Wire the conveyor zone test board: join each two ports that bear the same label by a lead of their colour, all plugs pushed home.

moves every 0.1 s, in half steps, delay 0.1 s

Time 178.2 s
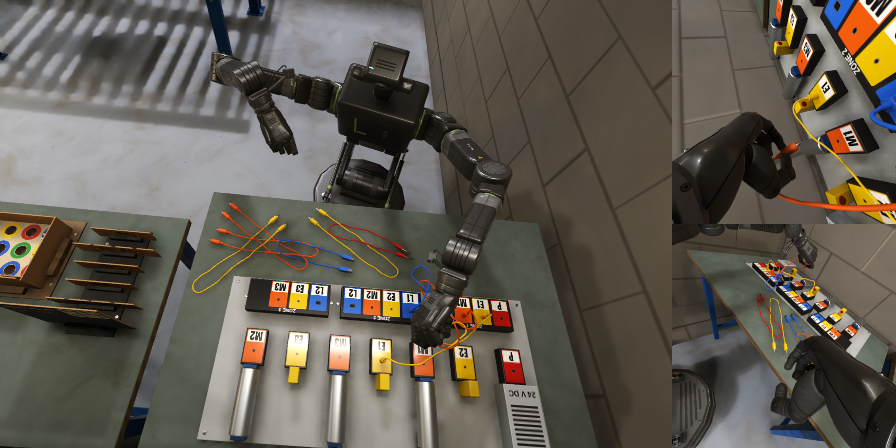C562 R477690416524596512545500411013t517528606i517566608m506544574r490540566l479539559e418681490 L570692273533559426593494537001t519464606i518443608m507455562r490457555l478458550e616674381

L509552463477516493500
L508548485486508496500
L504530499
L501516504
L499506504
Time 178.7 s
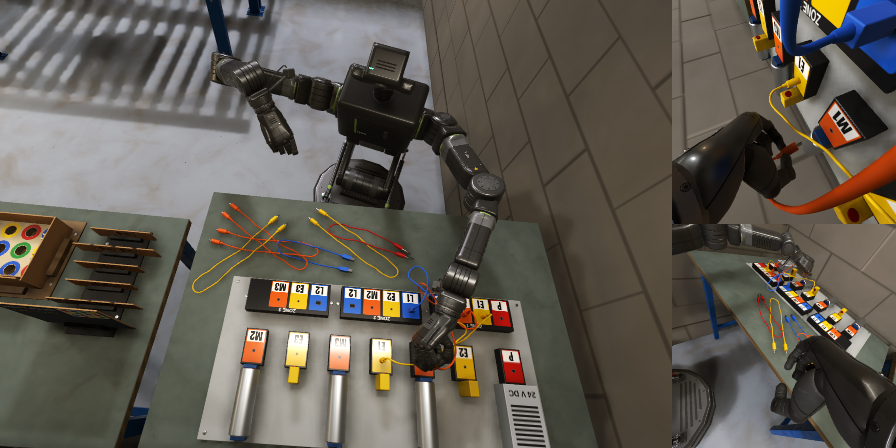C562 R477690416524596512545500411013t517528606i517566608m506544574r490540566l479539559e418682490 L572703263527543414596493527001t519464606i518443608m507455562r490457555l478458550e618684378

hold
hold
hold
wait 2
Lt501477484i505522483
L502498506
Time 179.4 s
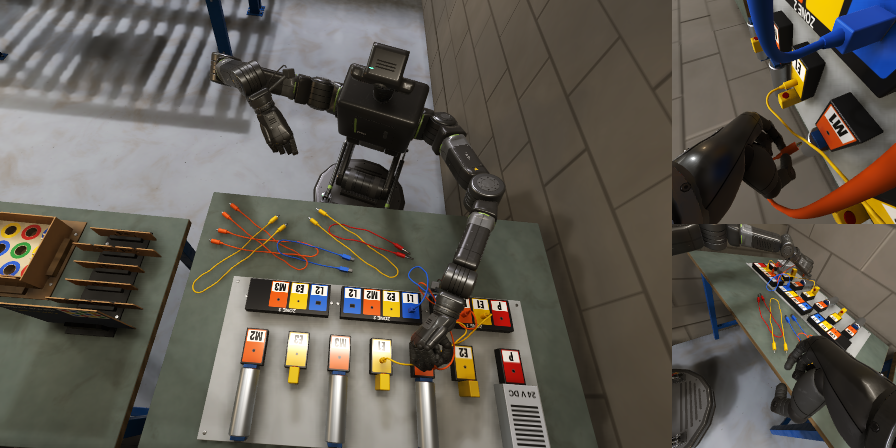C562 R477690416524596512545500411013t517528606i517566608m506544574r490540566l479539559e418682490 L571704263527543414596493527001t519464606i518443608m507455562r490457555l478458550e618684378

hold
hold
hold
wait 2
L501514504499502496500
L500530506498502492500
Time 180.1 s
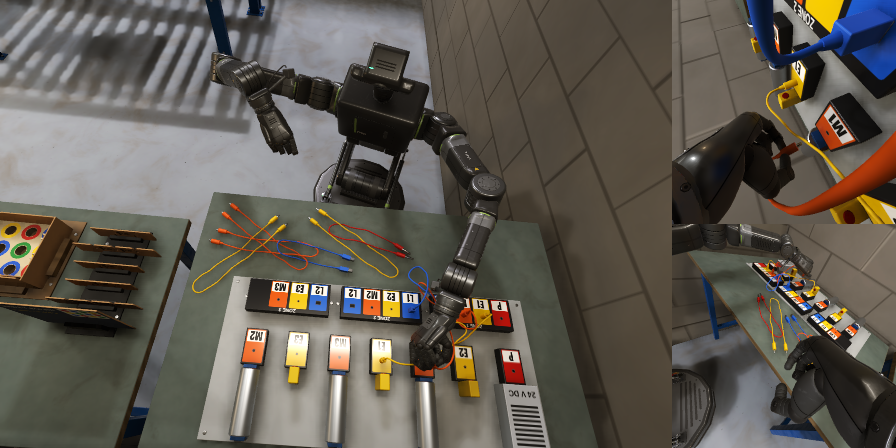C562 R477690416524596512545500411013t517528606i517566608m506544574r490540566l479539559e418682490 L571704263527543414596493527000t518464606i519443608m507455562r490457555l478458550e618684379

L502538506498502492500
L500528506498500494500
L500518506499500496500t503476483i505524482e497500499
L502508506499500496500
hold
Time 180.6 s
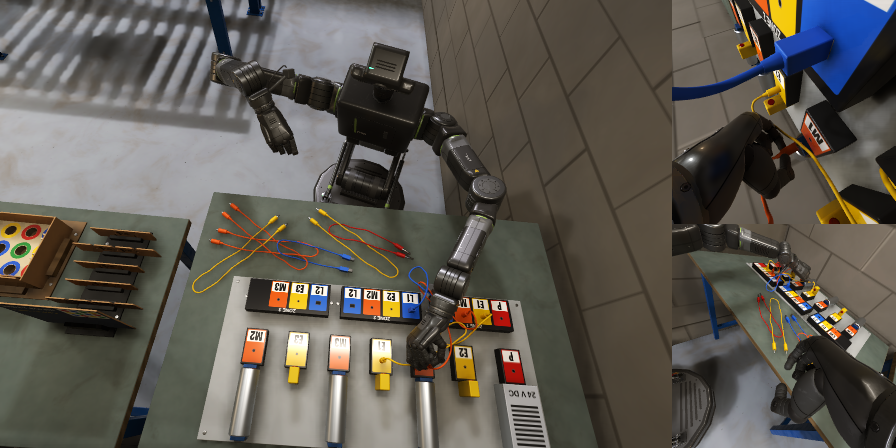C562 R477690416524596512545500411013t517528606i517566608m506544574r490540566l479539559e418682490 L571711264529541413596488526000t518464606i519443608m507455562r490457555l478458550e620686378

hold
hold
hold
L501502502
L501504502
L501506504
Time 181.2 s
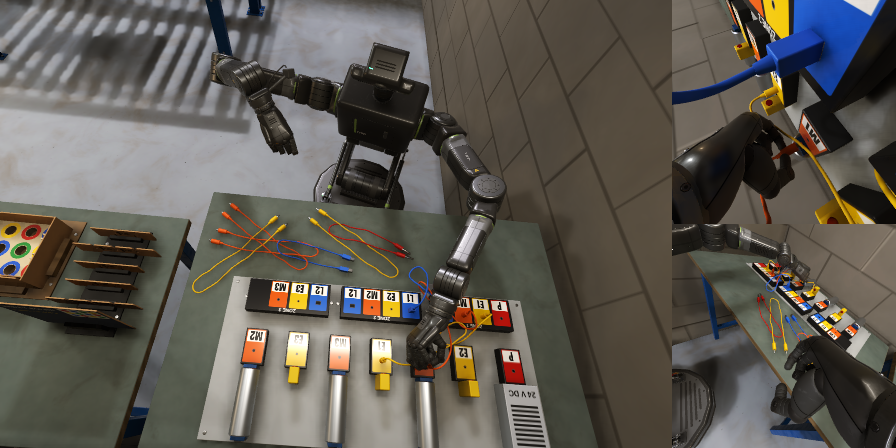C562 R477690416524596512545500411013t517528606i517566608m506544574r490540566l479539559e418682490 L572712264529540413596487526000t518464606i519443609m507455562r490457555l478458550e620686379

L501504504
L501506504
L501508504
L501508504
L501506502
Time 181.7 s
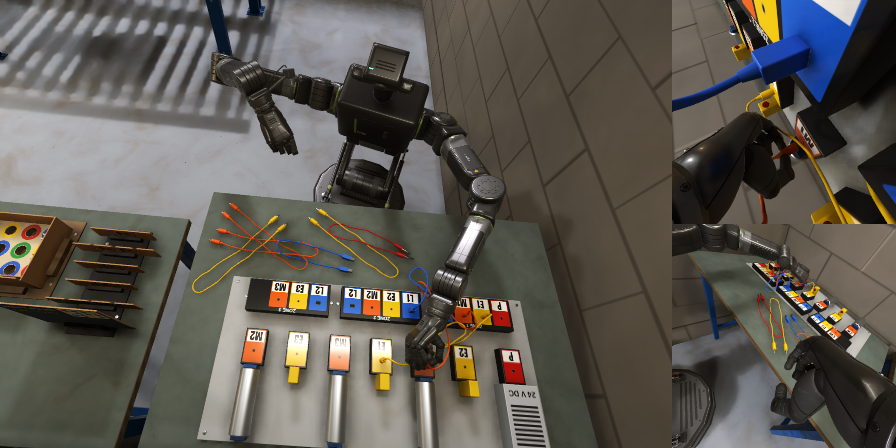C562 R477690416524596512545500411013t517528606i517566608m506544574r490540566l479539559e418682490 L571714264529540413596487526000t518464606i519443609m507455562r490457555l478458550e620687378

L501504502
hold
hold
hold
L502500506
L502500508
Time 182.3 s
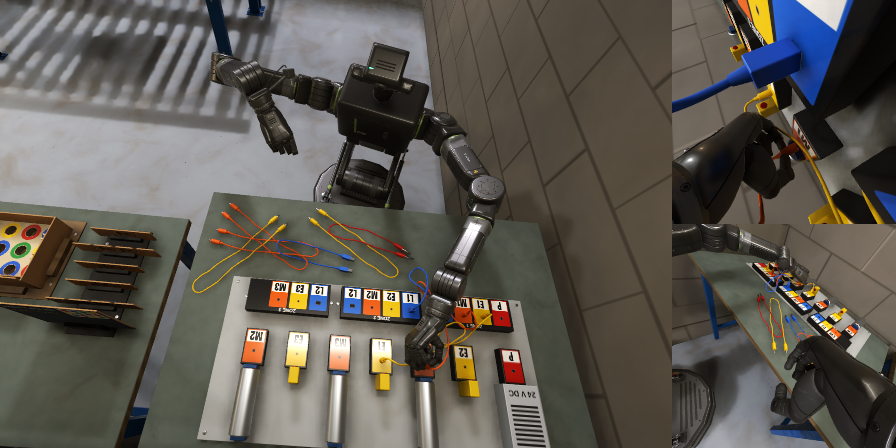C562 R477690416524596512545500411013t517528606i517566608m506544574r490540566l479539559e418682490 L571715264529540413596487526000t518464606i519443609m507455562r490457555l478458550e620687378

L503500510
L503500510
L503500510
L505500509
hold
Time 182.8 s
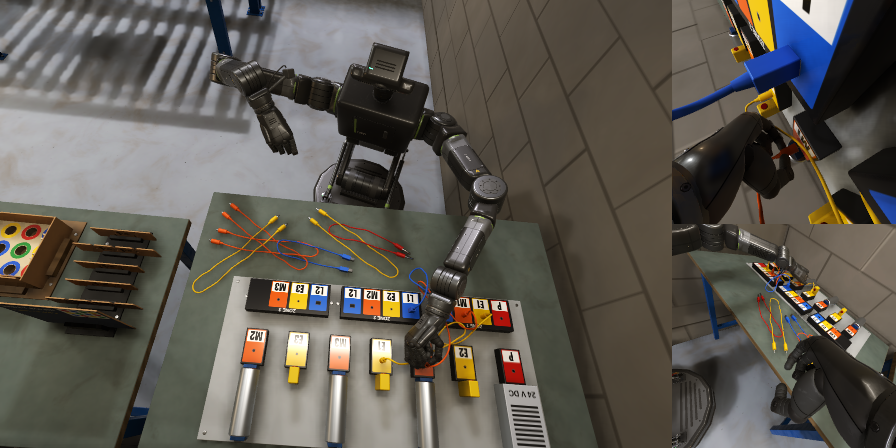C562 R477690416524596512545500411013t517528606i517566608m506544574r490540566l479539559e418682490 L571715265529540413596488526000t518464606i518443609m507455562r490457555l478458550e621686379

hold
hold
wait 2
L505504509
L508508512
L509516510
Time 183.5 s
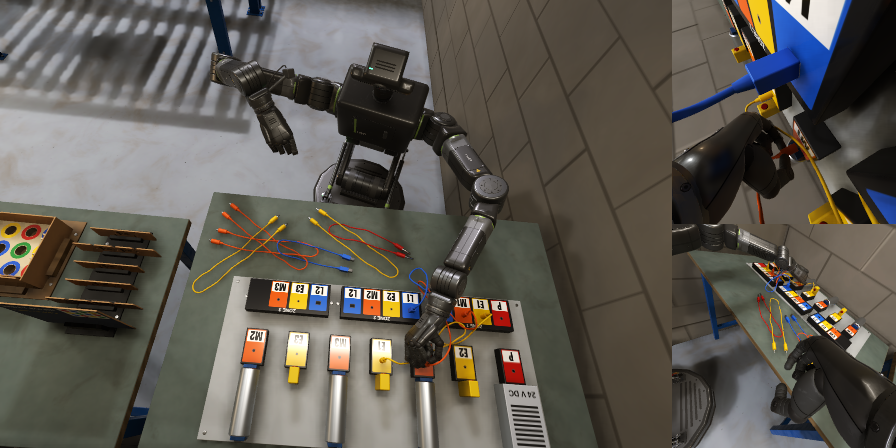C562 R477690416524596512545500411013t517528606i517566608m506544574r490540566l479539559e418682490 L571715266529539413596488526000t518464606i518443609m507455562r490457555l478458550e622686379

L509524508t503475483i506525480
L508530506
L509532503
L509528503t505475482i507527479
hold
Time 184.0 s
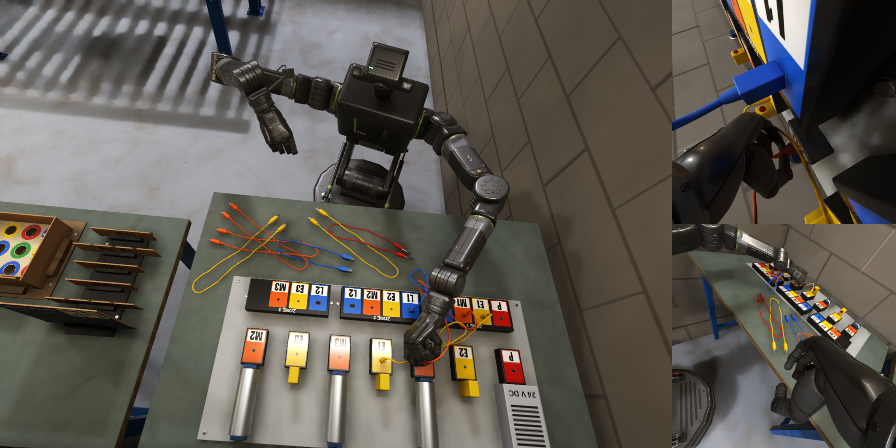C562 R477690417524596512545500411013t517528606i517566608m506544574r490540566l479539559e418682490 L571717267528539412596489526000t516463607i518442610m507455562r490457555l478458550e623687379

hold
hold
L509530503
L509534503
L509536503
hold
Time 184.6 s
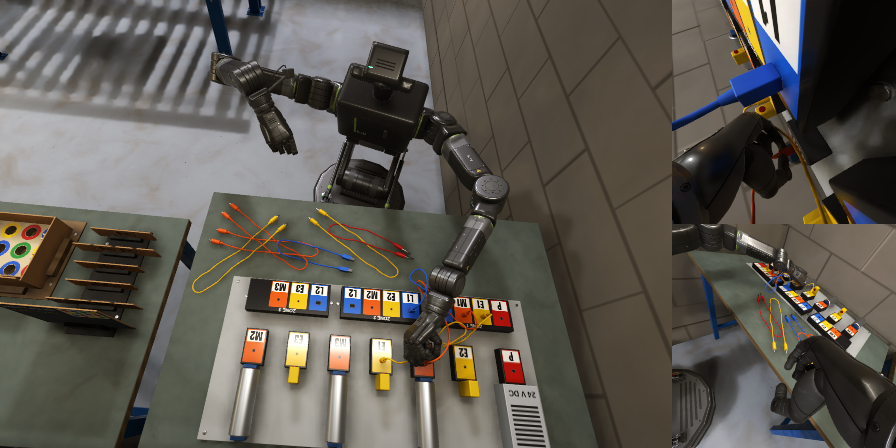C562 R477690417524596512545500411013t517528606i517566608m506544574r490540566l479539559e418682489 L571717267528539412596489526000t515463607i518442610m507455562r490457555l478458550e624688379

hold
L505514503503500497500t507477483i507526480
L503500503502500499500t506480487i505523484
L501492504t505484491i504519488
L503490503t505487493i504516490
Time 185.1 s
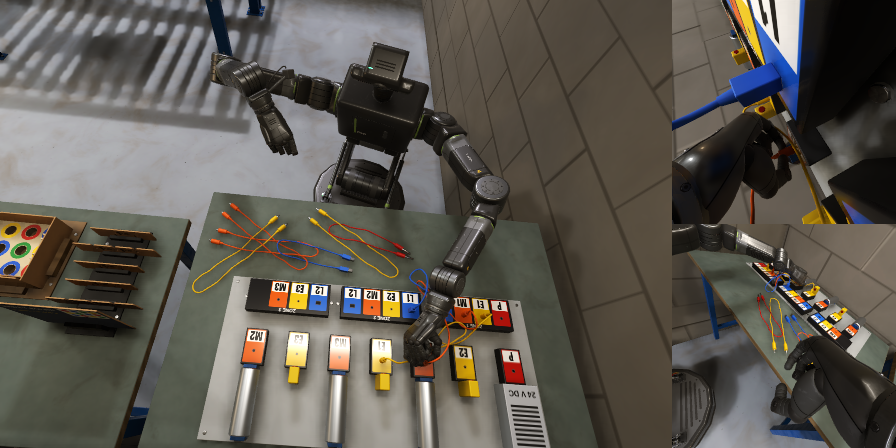C562 R477690416524596512545500411013t517528606i517566608m506544574r490540566l479539559e418682489 L571717267528539412596490526000t515463607i518442610m507455562r490457555l478458550e624688379

L503490503t504488493i503515491
Lt503489494i503513492
Lt502490495i503512493
hold
Lt501491495i501512493
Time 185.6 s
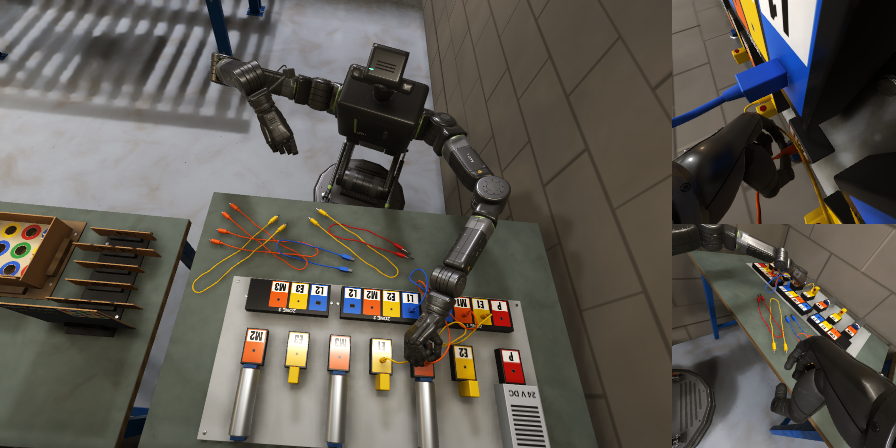C562 R477689416524596512545500411013t517528606i517566608m506544574r490540566l479539559e418682490 L571716267528539412596489526001t518464607i521442611m507455562r490457555l478458550e624687379

L502498506i498512492
Le494494500
Lt500492496i501511494
hold
Li502510494
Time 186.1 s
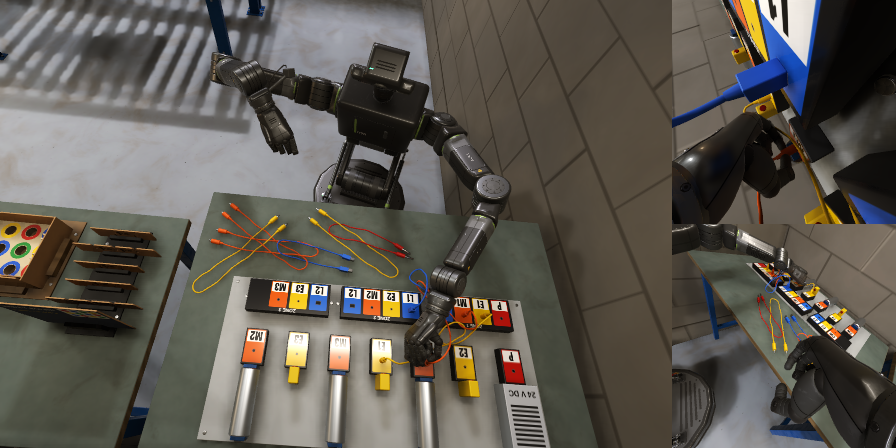C562 R477689416524596512545500411013t517528606i517566608m506544574r490540566l479539559e418681490 L572716267528539412596489526001t518465608i518443610m507455562r490457555l478458550e624686379

L501496504t500493496i502508495m500501501r500500501l500501501
L501498504t500499497i501502496m500501505r500503503l500500503
Lt499505499i499494497m500501508r501504506l501502506
L501498504t499507501i499492498m500499508r500502509
L498484520t499508502i499491500m500500504
L488456548502500499500t500504500i500496500m500500502l500500502
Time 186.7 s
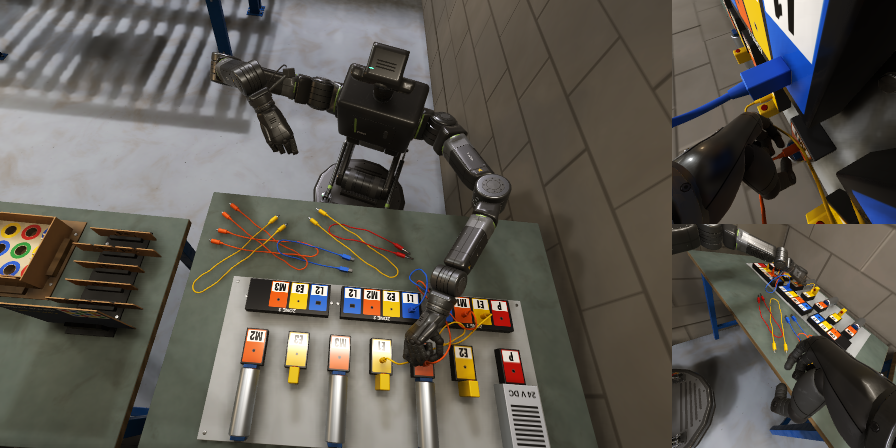C562 R477689417524596512545500411013t517528606i517566608m506544574r490540566l479539559e418681490 L572716267528539412596489526009t517470607i518436608m507455571r490460563l478460556e624686379

L486434561507498502500t500501499i500499500m500501503r500500502l500500502
L490432554516494505500
L500446538526492510500
L504454524533492512500l501501501
L507458523536492514500
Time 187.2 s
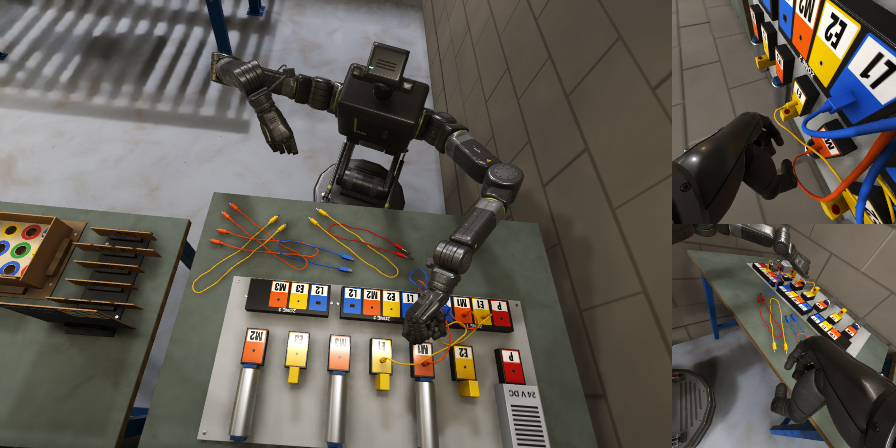C562 R477690417524596512545500411013t517528606i517566608m506544574r490540566l479539559e418681490 L570702279529551419595490528012t517472607i518434608m507456574r490460566l478460558e628678383

L509464527536492514500
L513468534537492515500
L516474537537492515500
L517478539537492515500e484484503
L517482541537490515500e486484502
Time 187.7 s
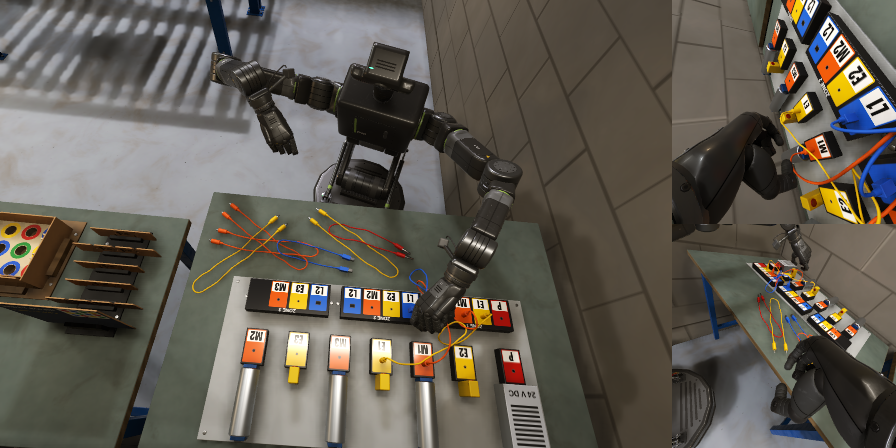C562 R477690416524596512545500411013t517528606i517566608m506544574r490540566l479539559e418682490 L572695287525578443595493532012t517473607i518434608m507456574r490460566l479461559e624674383

L517484541535492516500e490488503
L517488541535492516500e492498501
L519490540535492516500e492496501
L517490541535492516500e491498499
L518488543535492516500
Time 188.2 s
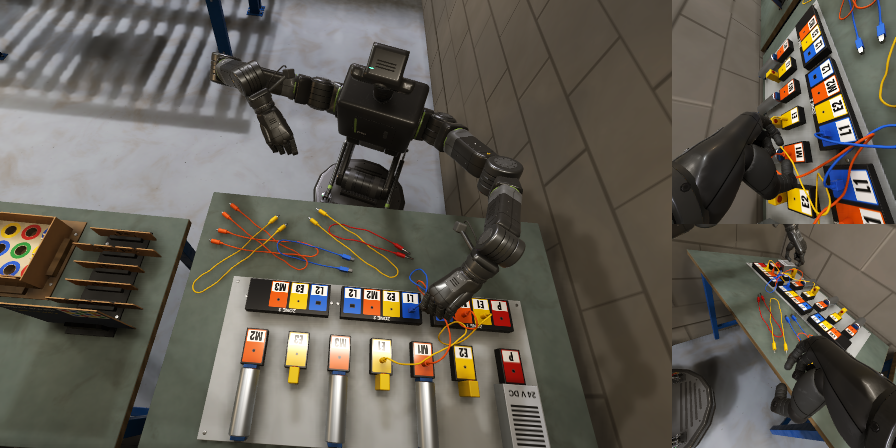C562 R477690416524596512545500411013t517528606i517566608m506544574r490540566l479539559e418682490 L576693298516595472593496537012t517473607i518434608m507456574r490460566l479461559e623671384

L518492543535494518500
L520490542535494518500
L520492542535494518500
L519492544535494518500
L519492544535494518500
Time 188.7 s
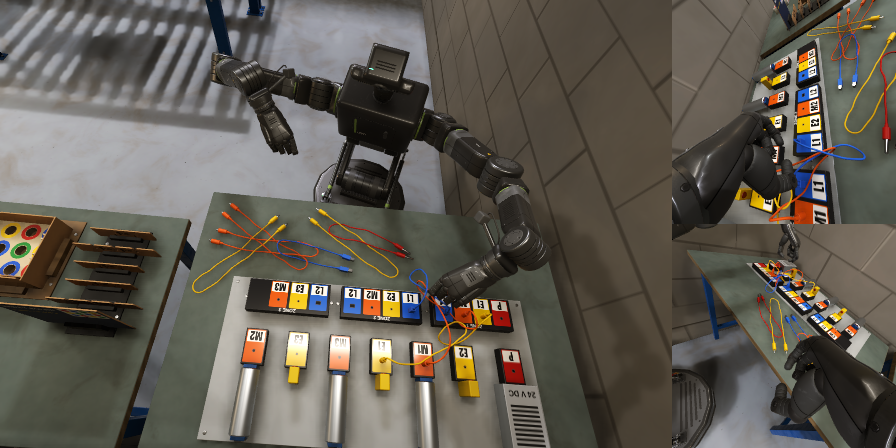C562 R477690416524596512545500411013t517528606i517566608m506544574r490540566l479539559e418682490 L580691310501600503591498541012t517473607i518434608m507456574r490460566l479461559e624671384

L517494539531494517500
L514494529523496513500
L509496520515498508500
hold
hold
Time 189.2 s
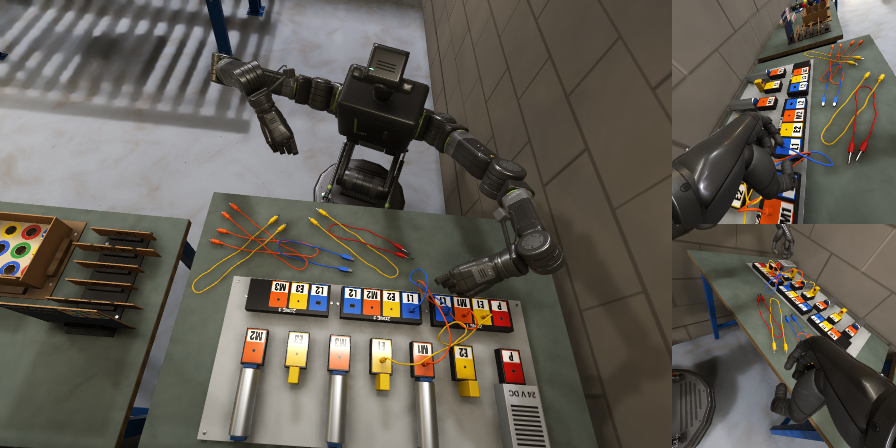C562 R477690416524596512545500411013t517528606i517566608m506544574r490540566l479539559e418682490 L583690318489597523590500544012t517473607i518434608m507456574r490460566l479461559e627673384

hold
B500501500
B501508500
B503521500
B505535500
B506547500
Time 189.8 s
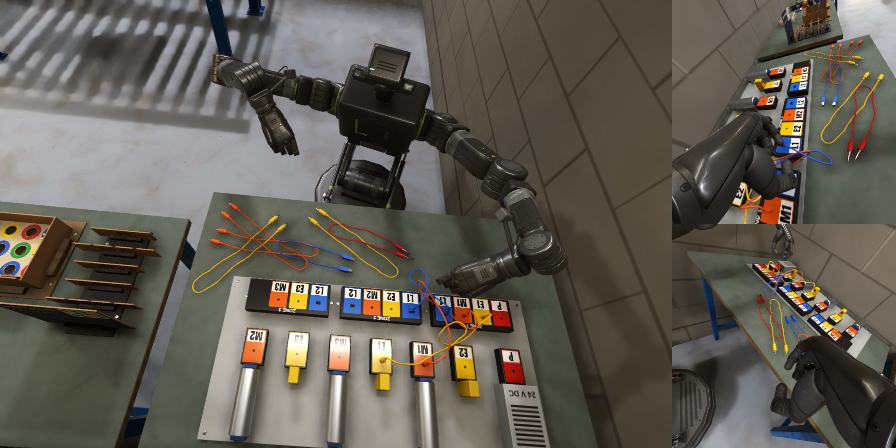C562 R479690415524596512545500411013t517528606i517566608m506544574r490540566l479539559e422682488 L585689317489597523590499544012t517473607i518434608m507456574r490460566l479461559e630673382

B507556500
B507560500
B507559500
B507553500
B506544499
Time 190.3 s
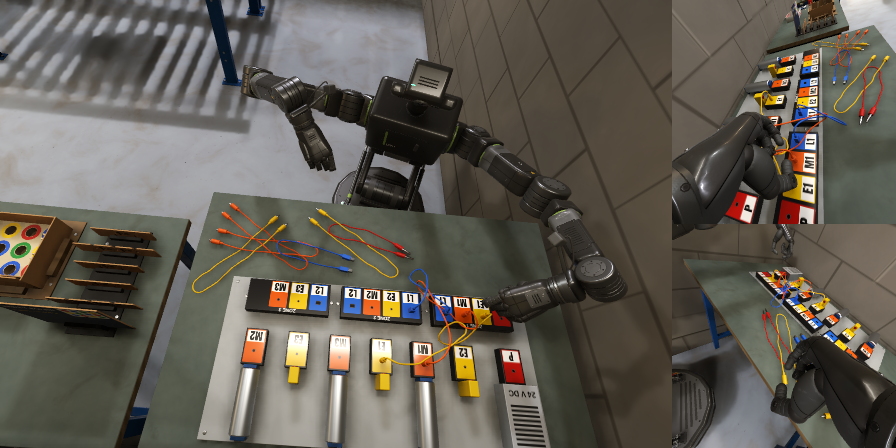C562 R507690402523596512545500411013t517528606i517566608m506544574r490540566l479539559e448682475 L613690304489596524590500544012t517473607i518434608m507456574r490460566l479461559e656673370

B504531500
L492496507500500500500 B502517500
hold
hold
hold
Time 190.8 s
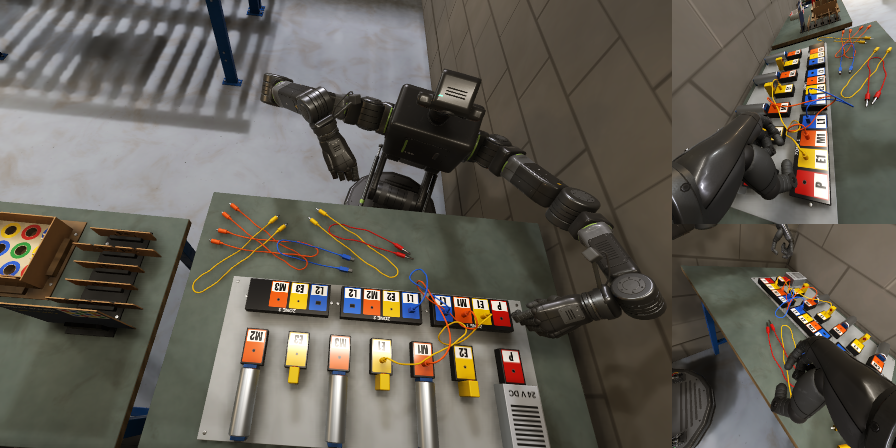C562 R520690396523596512545500411013t517528606i517566608m506544574r490540566l479539559e461682469 L626690297488596524590500544012t517473607i518434608m507456574r490460566l479461559e669673363

hold
hold
hold
hold
hold
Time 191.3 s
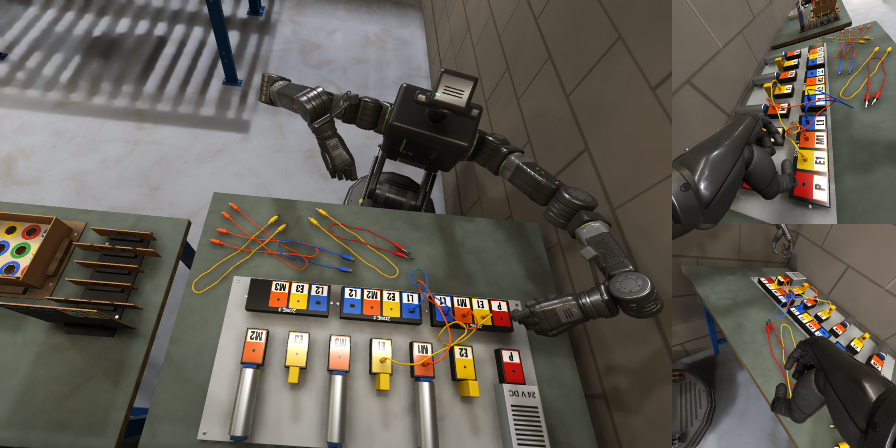C562 R520690396524596512545500411013t517528606i517566608m506544574r490540566l479539559e461682469 L625690297488596524590500544012t517473607i518434608m507456574r490460566l479461559e669674363

R498514469501512497500
R497530434502524493500
R496540417503532491500
R495538420503536489500
R496536423503538489500e505494471
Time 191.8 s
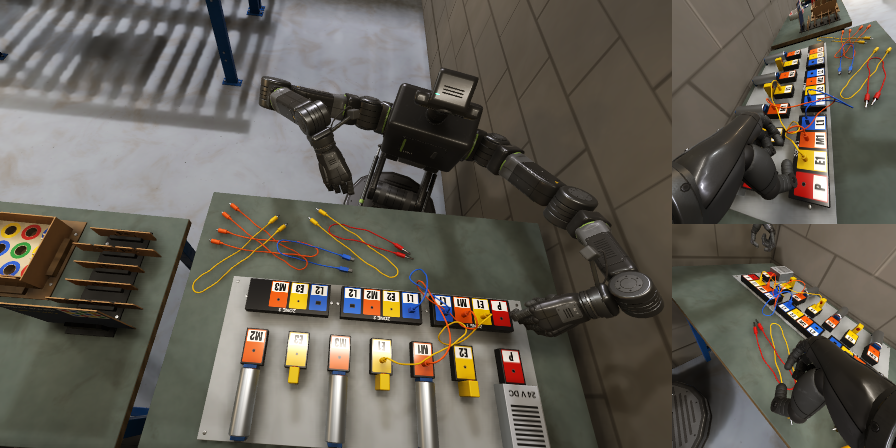C562 R519695385529595510532500405013t517528606i517566608m506544574r490540566l479539559e461682464 L625690297488596524590500544012t517473607i518434608m507456574r490460566l479461559e669674363

R496536423500538487500
R496534423500538487500
R496536423500538487500
R496538423498538488500
R497542425496538489500
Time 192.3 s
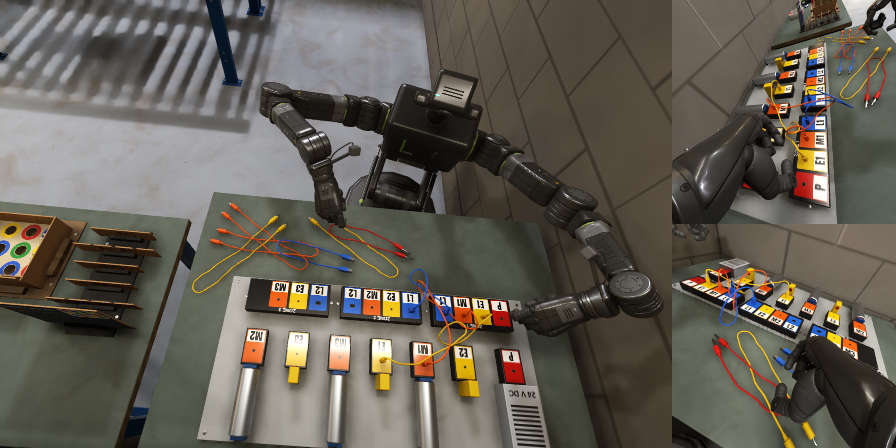C562 R518705364541591500499501400013t517528606i517566608m506544574r490540566l479539559e463682456 L625690298488596524590500544012t517473607i518434608m507456574r490460566l479461559e669674363

R499550433496538489500
R498556442497538490500e508504468
R498558461498530492500e505508477
R500554479496518495500e502510487
R499542492
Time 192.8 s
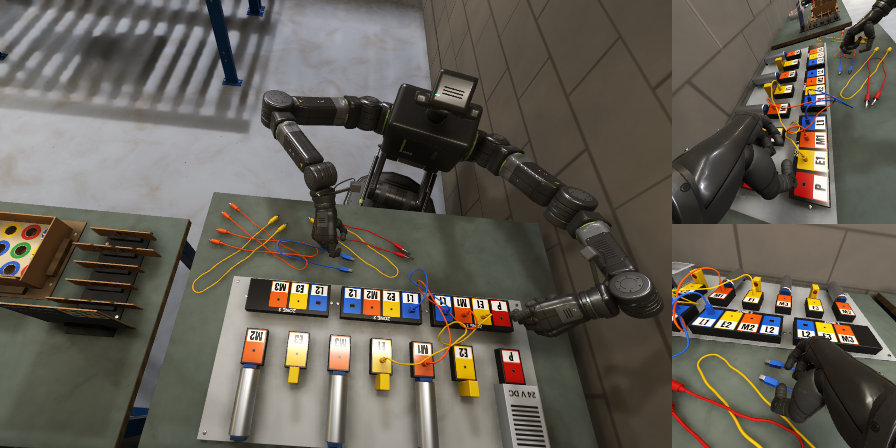C562 R518718347547587485469501405013t517528606i517566608m506544574r490540566l479539559e464683447 L625690297488596524590500544012t517473607i518434608m507456574r490460566l479461559e669673363

R499522498
R501508502500502500500
hold
R501498502
hold
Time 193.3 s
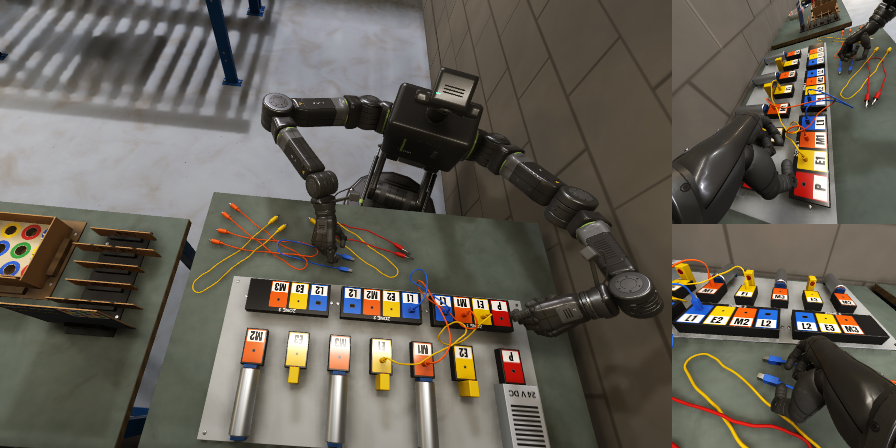C562 R518724346548586482465500406013t517528606i517566608m506544574r490540566l479539559e464685447 L625690297488596524590500544012t517473607i518434608m507456574r490460566l479461559e669673363

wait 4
R503498501
hold
hold
hold
R508506499500498500500
R515516495500496500500
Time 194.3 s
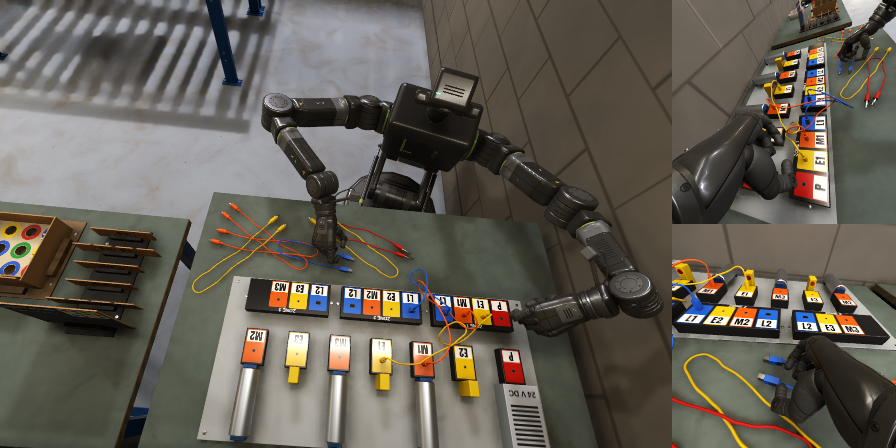C562 R518724345548586482465500406013t517528606i517566608m506544574r490540566l479539559e464685446 L625690297488596524590500544012t517473607i518434608m507456574r490460566l479461559e669673363

R517528494
R511530496498498501500
R506524500498498501500
R503514503
R501506504
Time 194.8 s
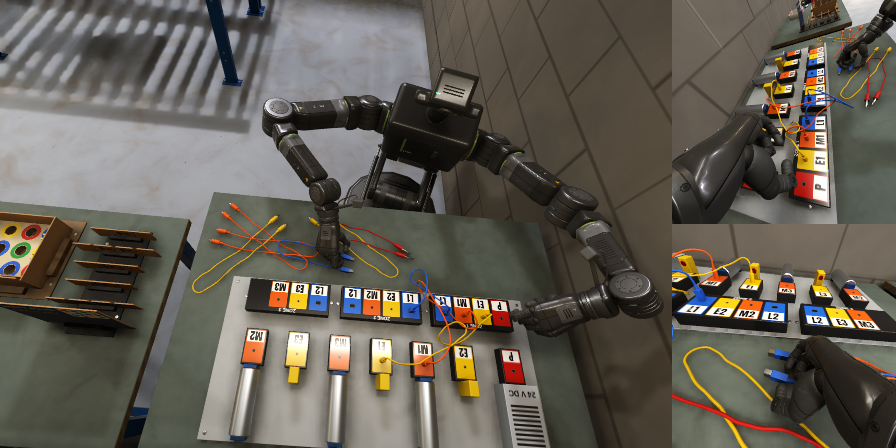C562 R521731344548586483467499406012t517528606i517566608m506544574r490540566l479539559e465687444 L625690297488596524590500544012t517473607i518434608m507456574r490460566l479461559e669673363

hold
hold
hold
Rt500503500i500497500
Rt500505500i501495500
Ri501495500
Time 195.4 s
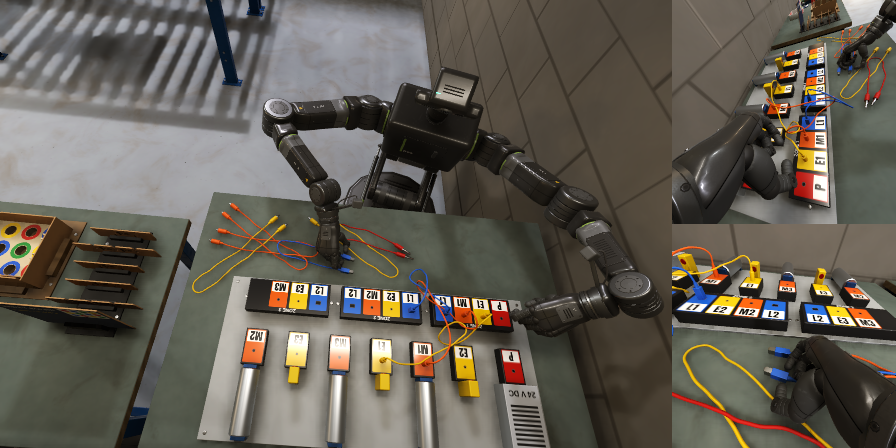C562 R521731344548586483467500406012t517528607i517566608m506544574r490540566l479539559e465687444 L625690297488596524590500544012t517473607i518434608m507456574r490460566l479461559e669673363

Ri501495500
Ri500495500
Rt500502500i500495500
Rt500503500i501495500
Rt500504500
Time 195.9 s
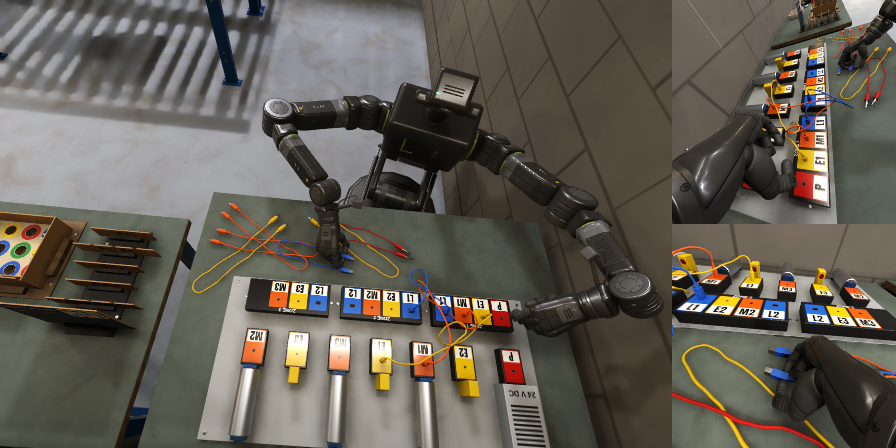C562 R521731344548586483467500406004t518532607i518558608m506543574r490540566l479539559e465687444 L625690297488596524590500544012t517473607i518434608m507456574r490460566l479461559e669673363

Rt500504497i501495497r500500499
Rt501514492i502486491m500500497r500500498l500501498
Rt503522486i505478484r500500497l500500497
Rt503524484i504477482m500500497r500500497
R500492500i504477482m500500497r500500497l501500497
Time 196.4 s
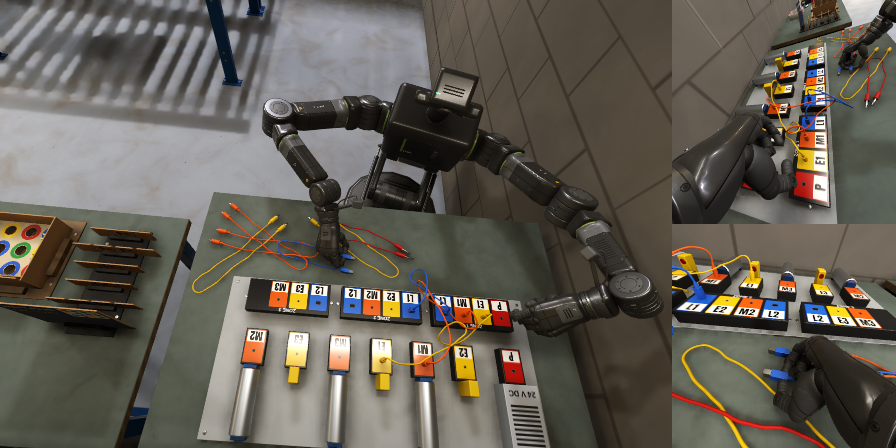C562 R521732344548586483467500406001t518534606i520556608m506544572r490540564l479539558e465687444 L625690297488596524590500544012t517473607i518434608m507456574r490460566l479461559e669673363

R497464497t503525483i505476481m500500497r500500497
R496432493m500500497r500500497l501501498
R494426487m500500497r500500497l500500498e510472491
R493444485e511474488
R494468489m500500497r500501498l500500498
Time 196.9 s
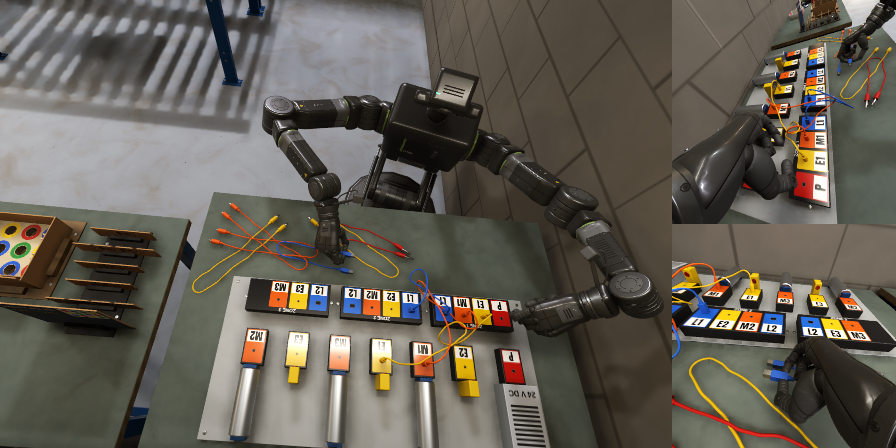C562 R520721342548586483467499406000t517535607i519557609m506544567r491540560l479540554e466684443 L625690298488596524590500544012t517473607i518434608m507456574r490460566l479461559e669673363

hold
hold
Rt504524483m500501498r499501499l500501499
hold
R499488498502498508500
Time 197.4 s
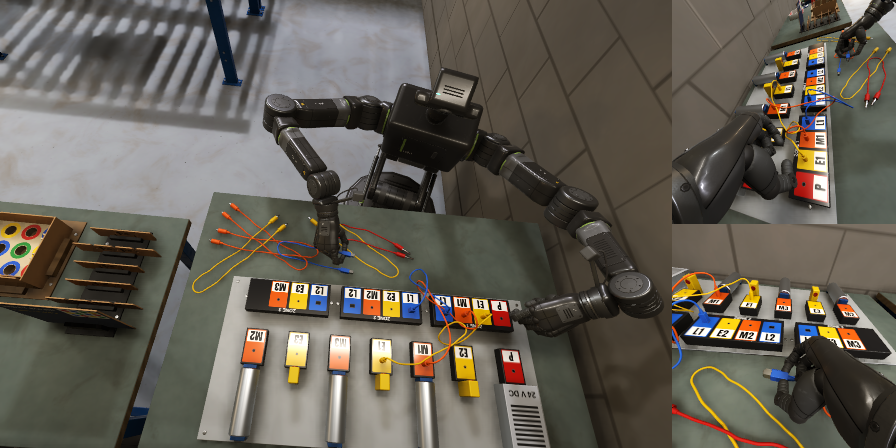C562 R520718341548586483467500406001t517535607i519557609m506544563r490541557l479540552e467682442 L625690297488596524590500544012t517473607i518434608m507456574r490460566l479461559e669673363

R498470494507494521500r500501499l500501499
R497454490509492533500
R496448489510492539500
R496450487510492539500r500501499
R495450485509492539500
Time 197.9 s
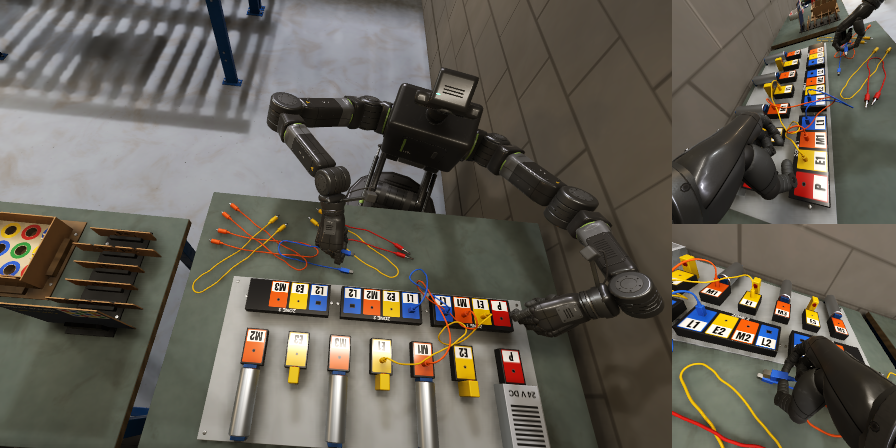C562 R518709339527596491472499404001t517535607i519557609m506545563r490542556l478541551e471675437 L625690297488596524590500544012t517473607i518434608m507456574r490460566l479461559e669673363

R492454482508492537500
R491456480508492537500e549458463
R490458476508492537500e553458464
R488460475506492538500
R486466471506492538500
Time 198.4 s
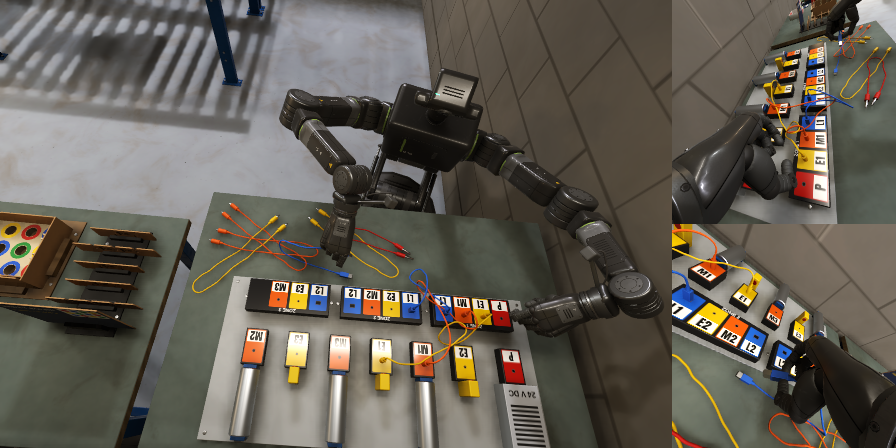C562 R514699333494600500480499402001t517535607i519557609m506545563r490543556l478541551e483663428 L625690297488596524590500544012t517473607i518434608m507456574r490460566l479461559e669673363

R485468467504492539500
R484476463504492539500
R481482462504492539500
R481488460504492539500
R481494460502492539500
